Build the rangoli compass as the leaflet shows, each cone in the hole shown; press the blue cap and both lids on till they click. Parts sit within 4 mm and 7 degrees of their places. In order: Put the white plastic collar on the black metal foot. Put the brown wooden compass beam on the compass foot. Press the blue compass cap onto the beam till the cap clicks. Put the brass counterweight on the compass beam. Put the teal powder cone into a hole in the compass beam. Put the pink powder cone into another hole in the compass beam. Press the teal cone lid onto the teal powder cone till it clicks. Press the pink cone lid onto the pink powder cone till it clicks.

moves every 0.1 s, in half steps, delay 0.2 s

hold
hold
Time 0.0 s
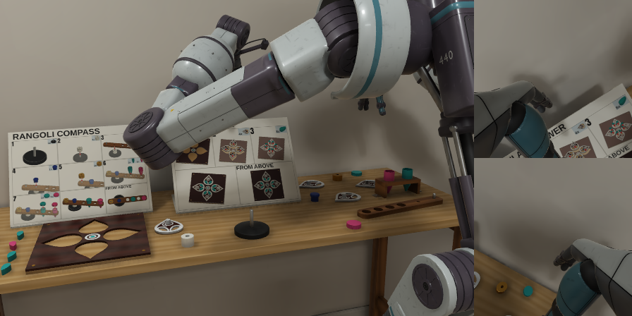C514 R621559651499600500479500598119t521486652i530630654m506630655e718559579 L495546613500600500521500402119t522514652i530370654m506370654e449552504

Li501500500m501500500
Li503500500m502500500
Li503500500m503500500
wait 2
Li501500500
hold
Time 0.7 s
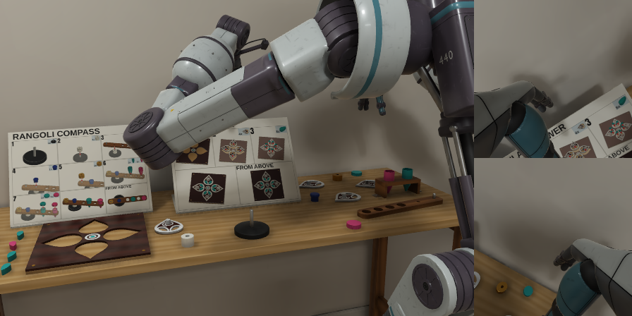C514 R621559651499600500479500598119t521486652i530630654m506630655e718559579 L495546613500600500521500402119t522514652i533371654m509370654e449552504

hold
hold
Ri501500500m501500500
Ri503500500m502500500
Rm503500500
Ri503501500
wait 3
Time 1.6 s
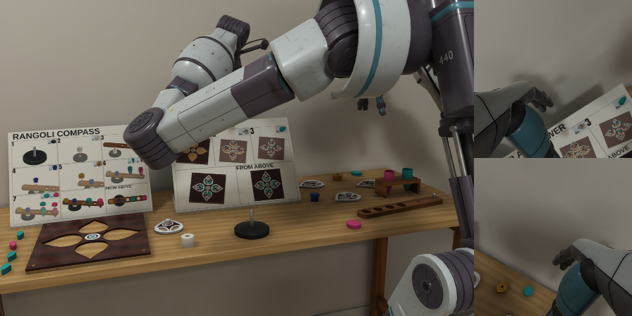C514 R621559651499600500479500598119t521486652i533630654m509630655e718559579 L495546613500600500521500402119t522514652i534371654m509370654e449552504

hold
B497502500
B488506500
B476513500
B464519500
B455525500
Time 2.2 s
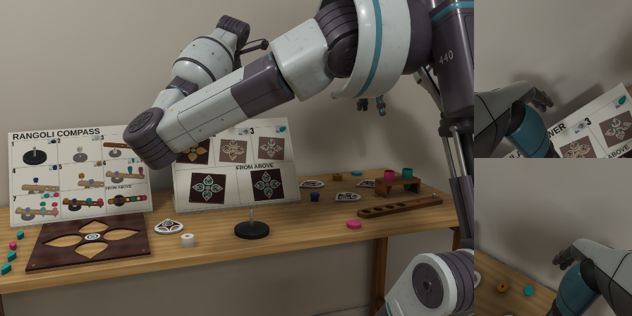C514 R621559650499600500479500598119t521486652i534630654m509630655e717559577 L494547612500600499521499402119t522514652i534371654m509370654e448552503

B447529500
B443532499
B441532499
B442531499
